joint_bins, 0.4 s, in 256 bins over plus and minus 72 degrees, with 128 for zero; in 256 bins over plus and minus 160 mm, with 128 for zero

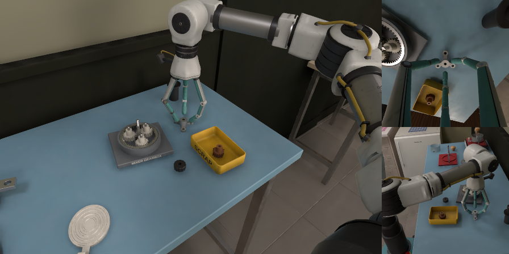R joints 110 38 -102 75 -77 91 -54, 618 -182 36, 0 0 -100, 0 -100 0, 36, tips 0 -24 199, 21 12 199, -22 12 199. Torso joints 330. Camera 56 133 521, 66 -40 -63, -49 -87 4

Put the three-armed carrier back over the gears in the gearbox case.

126 128 128 129 127 126 128 37 128 133 128 125 126 128 134 125 128 128
